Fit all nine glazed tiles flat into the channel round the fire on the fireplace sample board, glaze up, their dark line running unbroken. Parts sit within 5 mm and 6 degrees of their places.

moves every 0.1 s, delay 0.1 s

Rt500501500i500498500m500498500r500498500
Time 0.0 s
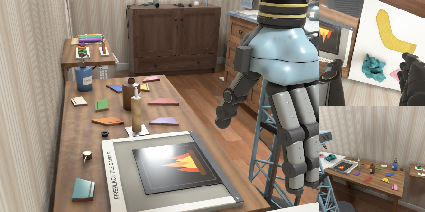C524 R538559354500600500546500411152t500408676i530590678m500590678r470590678e535386404

Rt500496497
Ri500481506m500481506r500481506
Rt500497497i500481505m500481505r500481505
Rt500500499i500481505m500481505r500481505
Rt500502499i500481503m500481503r500481503
Rt500504500i500481502m500481502r500481502
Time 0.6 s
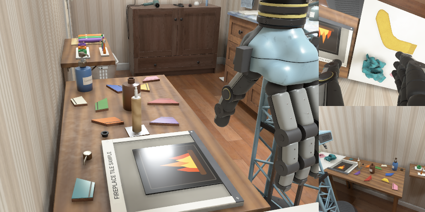C524 R538559354500600500546500411141t500406673i530569684m500569684r470569684e535386404

Rt500506501i500481502m500481502r500481502
Rt500510502i500481500m500481500r500481500
Rt500513502i500481499m500481499r500481499
Rt500512502i500481499m500481499r500481499
Ri500481498m500481498r500481498
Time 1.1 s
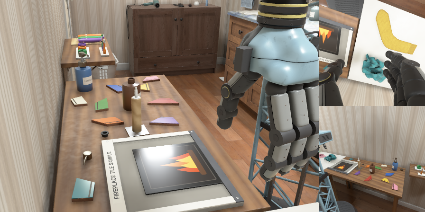C524 R538559354500600500546500411105t500415675i530543685m500543685r470543685e535386404

Ri500482497m500482497r500482497
Rt500501500i500482496m500482496r500482496
R499500502500501500500t500499500i500482495m500482495r500482495
R497500508501503500500i500486495m500486495r500486495
R494500518502507501500i500490495m500490495r500490495
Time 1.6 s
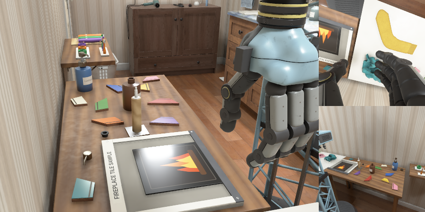C524 R538559354500600500546500411071t500422676i530516681m500516681r470516681e535386404

R490500534502513501500i500494496m500494496r500494496
R486500547502518501500i500495496m500495496r500495496
R482501559502521501500i500495496m500495496r500495496
R479502565502523501500
R479503568502525500500
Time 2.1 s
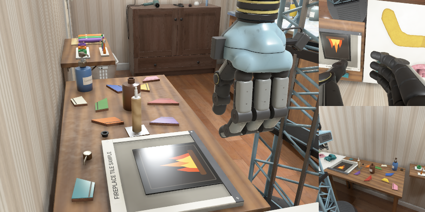C524 R532559375499600504520504402059t500421676i530503673m500503673r470503673e537380409

R479504568503525500500
R478505569503525500500
R478506569503525500500
R479506570503525500500
R479507571503524499500
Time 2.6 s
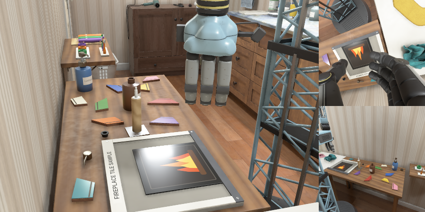C524 R522562409502600507476507403058t500421676i530502673m500502673r470502673e528378419

R479508572502524499500
R479508572501524500500
R481508568501523500500
R484508564501521500500
R484508560501520500500
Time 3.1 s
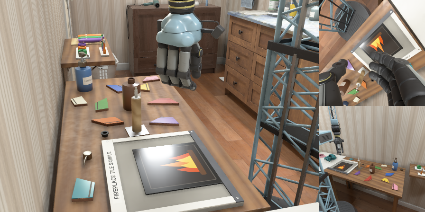C524 R514565441506600507443509419058t500421676i530502673m500502673r470502673e514381435

R485508558500519501500
R485508557500519501500
R487509556500518500500
R487509555501518500500
R487509554501517500500
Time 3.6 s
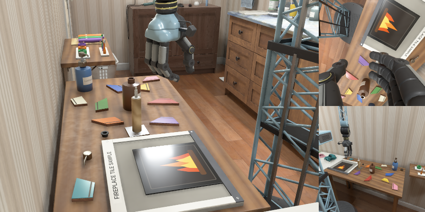C524 R507569470508600505419509442058t500421676i530502673m500502673r470502673e501385461

R488509553500517500500
R489510553500517500500
R489510555500518500500
R489511554500517500500
R490511554500517501500
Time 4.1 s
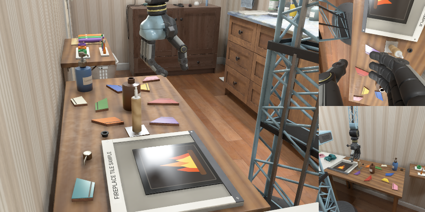C524 R501575500510600502404510472058t500421676i530502673m500502673r470502673e496391498

R490512557501518501500
R489513559501519500500
R489515562500520500500e509517557
R488516569500522500500e512519559
R489518575500524501500
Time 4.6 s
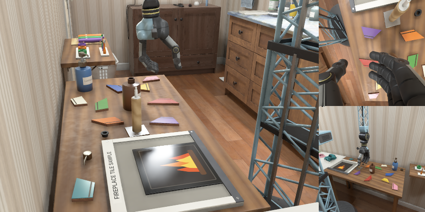C524 R497582528510599499401510503058t500421676i530502673m500502673r470502673e500399526

R489520579500525501500
R490521575500524501500
R490521572501524500500
R491521571501523500500
R492521572501523501500
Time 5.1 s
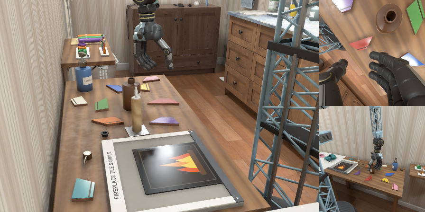C524 R493591562509599496409510540058t500421676i530502673m500502673r470502673e508409550

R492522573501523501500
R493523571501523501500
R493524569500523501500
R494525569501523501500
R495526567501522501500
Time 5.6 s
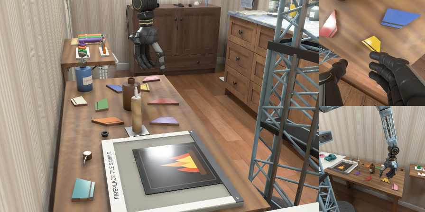C524 R489602598507599492432510573058t500421676i530502673m500502673r470502673e516427569

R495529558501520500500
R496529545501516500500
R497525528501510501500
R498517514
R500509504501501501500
